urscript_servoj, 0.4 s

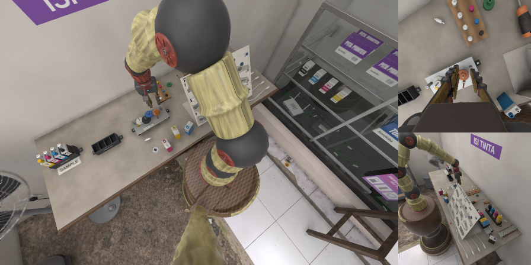R joints 3 -3 34 104 -1 40 33, 513 -39 972, 10 -1 -100, -57 -82 -5, 30. Torso joints 179. Base. Camera 2 127 1650, 28 -28 -92, -73 -69 -1
servoj([0.0472, -0.0494, 0.5855, 1.8117, -0.0240, 0.7002, 0.5828])
rq_move(197)
set_torso([0.179])
set_base([0.000, 0.000, 0.0000])

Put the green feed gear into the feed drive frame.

servoj([0.1681, -0.0991, 0.6452, 1.8388, -0.0555, 0.3825, 0.9305])
set_base([0.000, 0.000, -0.0001])
